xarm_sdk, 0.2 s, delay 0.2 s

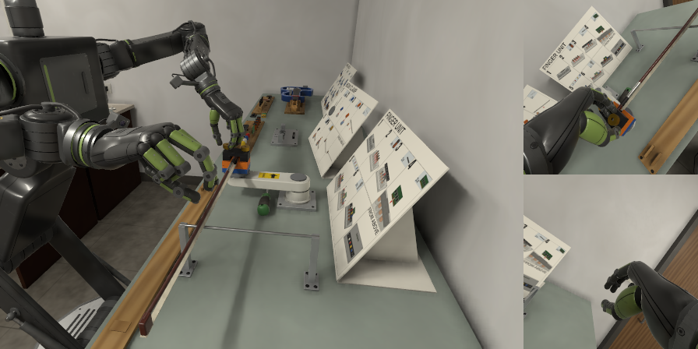R 539 -363 270, 72 -8 -69, 68 -9 72, 20, tips 15 29 124, 23 64 125, 7 65 125, -10 40 66, -22 39 59. L 459 100 171, -1 0 -100, -94 35 1, 26, tips 15 -26 124, 24 -67 125, 6 -68 125, -10 -41 63, -21 -39 59. Base. Camera 673 -737 470, -12 90 -42, 99 14 1
right.set_servo_cartesian([539.4, -363.0, 269.8, 133.6, -0.3, 83.2])
right.set_gripper_position(178)
right.move_thumb(14.9, 29.2, 123.8)
right.move_index(23.4, 63.9, 125.1)
right.move_middle(6.7, 64.8, 124.9)
right.move_ring(-9.7, 40.3, 65.9)
right.move_little(-21.7, 39.4, 59.3)
left.set_servo_cartesian([459.3, 99.9, 171.3, 179.7, -0.3, -110.6])
left.set_gripper_position(232)
left.move_thumb(15.1, -26.4, 124.2)
left.move_index(24.0, -67.4, 125.0)
left.move_middle(6.3, -67.7, 125.3)
left.move_ring(-10.2, -41.2, 63.2)
left.move_little(-21.4, -38.9, 58.6)
base.move(0.0, 0.0, 0.0)

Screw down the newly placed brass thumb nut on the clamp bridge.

right.set_servo_cartesian([539.5, -363.5, 269.6, 133.6, -0.3, 83.2])
right.move_thumb(15.1, 29.2, 123.7)
right.move_index(23.4, 63.2, 125.1)
right.move_ring(-9.7, 40.4, 66.0)
right.move_little(-21.6, 39.4, 59.3)
left.set_servo_cartesian([461.4, 98.3, 170.8, 179.5, 0.1, -61.3])
left.set_gripper_position(233)
left.move_thumb(15.2, -26.5, 124.3)
left.move_middle(6.3, -67.5, 125.2)
left.move_ring(-10.2, -40.2, 65.8)
left.move_little(-21.0, -38.9, 58.6)
base.move(0.1, -0.1, 0.0)
